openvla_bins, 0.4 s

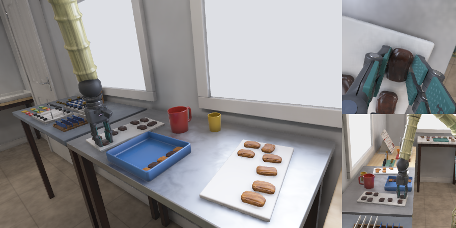R -288 109 920, 12 94 33, -76 30 -58, 36. Base. Camera 391, -12 -94 -32

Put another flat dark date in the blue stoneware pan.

143 103 111 129 125 126 78 128 128 128
